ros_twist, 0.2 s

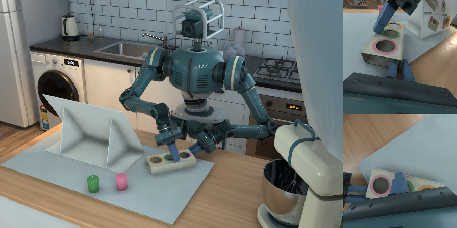R 575 88 63, 23 45 -86, 89 -45 0, 0. L 466 101 27, 59 -69 -42, -77 -64 -3, 14. Base. Camera 1805 515 869, -85 -31 -42, -35 94 1

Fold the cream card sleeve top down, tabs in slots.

right_twist: {linear: {x: 0.000, y: 0.000, z: 0.000}, angular: {x: 0.00, y: 0.00, z: 0.00}}
right_gripper: {position: 0.000}
left_twist: {linear: {x: 0.000, y: 0.000, z: 0.000}, angular: {x: 0.00, y: 0.00, z: 0.00}}
left_gripper: {position: 0.014}
cmd_vel: {linear: {x: 0.000, y: 0.000}, angular: {z: 0.00}}
